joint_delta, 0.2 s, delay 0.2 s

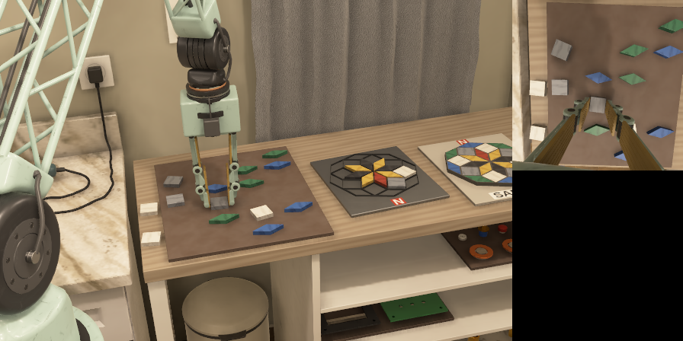R joints -37 43 117 0 20 -25, 575 406 39, 0 0 -100, 88 -48 0, 41. Torso joints 151. Camera -43 -733 792, 47 74 -48, 83 -56 -6

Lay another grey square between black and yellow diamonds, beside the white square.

R500498500500501500492
